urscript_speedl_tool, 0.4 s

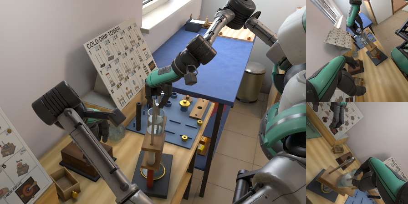R 33 470 700, 0 99 13, -99 -2 15, 2, tips 15 34 125, 16 58 126, 6 45 63, -10 43 56, -22 42 51. L -117 465 493, 0 100 0, -19 0 -98, 66, tips 15 -6 124, 24 -86 125, 6 -87 126, -10 -40 66, -21 -39 60. Base. Camera 1565, 2 55 83, 100 -4 0

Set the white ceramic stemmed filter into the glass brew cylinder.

speedl(in_tool([0.003, -0.002, 0.023, 0.00, 0.00, 0.00]), a=5) # right
rq_move(255) # right
set_thumb([0.000, 0.000, 0.000]) # right
set_index([0.000, 0.000, 0.000]) # right
set_middle([0.000, 0.000, 0.000]) # right
set_ring([0.000, 0.000, 0.000]) # right
set_little([0.000, 0.000, 0.000]) # right
speedl(in_tool([0.000, 0.000, 0.000, 0.00, 0.00, 0.00]), a=5) # left
rq_move(81) # left
set_thumb([0.000, 0.000, 0.000]) # left
set_index([0.000, 0.000, 0.000]) # left
set_middle([0.000, 0.000, 0.000]) # left
set_ring([0.000, 0.000, 0.000]) # left
set_little([0.000, 0.000, 0.000]) # left
set_base([0.000, 0.000, 0.000])
